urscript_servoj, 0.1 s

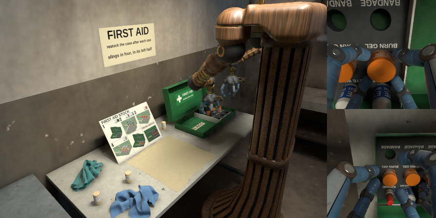R joints 102 91 -126 126 67 -61 -9, 348 -551 988, 0 0 -100, 79 62 0, 52, tips 0 -19 179, 52 0 179, 0 52 179, -17 0 179. L joints -30 54 -76 55 53 -79 31, 460 -376 865, 0 0 -100, -61 79 0, 60, tips 0 40 179, 40 0 179, 0 -39 179, -40 0 179. Torso joints 529. Base. Camera -291 1266 1678, 56 -73 -40, -81 -59 -5
servoj([1.7863, 1.5804, -2.1986, 2.1962, 1.1734, -1.0693, -0.1569]) # right
rq_move(187) # right
set_thumb([0.000, -0.019, 0.179]) # right
set_index([0.052, 0.000, 0.179]) # right
set_middle([0.000, 0.052, 0.179]) # right
set_ring([-0.017, 0.000, 0.179]) # right
servoj([-0.5207, 0.9416, -1.3340, 0.9515, 0.9239, -1.3775, 0.5471]) # left
rq_move(177) # left
set_thumb([0.000, 0.040, 0.179]) # left
set_index([0.040, 0.000, 0.179]) # left
set_middle([0.000, -0.039, 0.179]) # left
set_ring([-0.040, 0.000, 0.179]) # left
set_torso([0.529])
set_base([0.000, 0.000, 0.0000])

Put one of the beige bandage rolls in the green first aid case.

rq_move(186) # right
servoj([-0.4956, 0.9500, -1.3285, 1.0103, 0.9206, -1.4210, 0.5653]) # left
set_middle([0.000, -0.039, 0.178]) # left
set_base([0.000, 0.000, 0.0002])
